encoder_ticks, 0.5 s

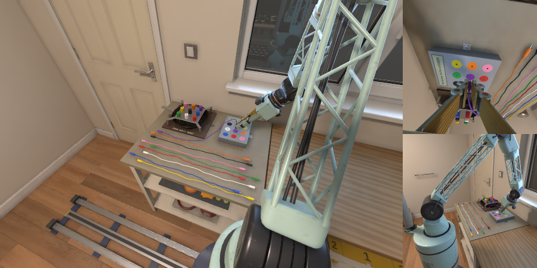R joints 56 42 120 64 39 -151, 547 -428 899, 46 34 -82, -60 80 1, 10. Torso joints 128. Base. Camera 49 166 1560, 60 -38 -71, -54 -84 0
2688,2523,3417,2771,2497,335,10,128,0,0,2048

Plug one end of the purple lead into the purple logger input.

2687,2535,3415,2783,2493,320,0,128,0,0,2048
